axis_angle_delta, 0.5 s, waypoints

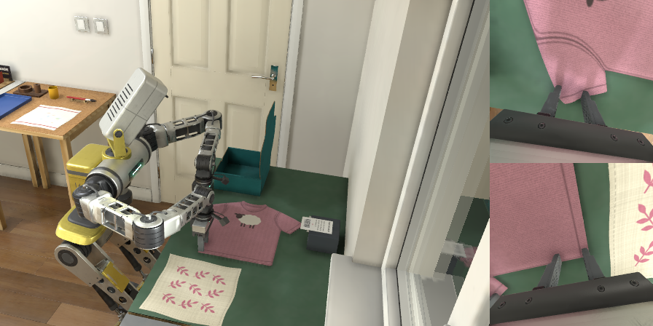R 392 -80 16, 0 -1 -100, 1 -100 1, 40. L 325 137 14, 0 0 -100, 0 -100 0, 38. Base. Camera 782 -1314 1124, -17 84 -51, 97 23 5

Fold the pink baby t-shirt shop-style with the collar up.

right position: 0.1 0.0 -0.4; rotation: 0.01 0.46 -0.89 0.1; gripper: 3.2
left position: 0.0 0.0 -0.3; rotation: 0.58 0.82 0.02 0.6; gripper: 3.3
base: 0.0 0.0 0.0
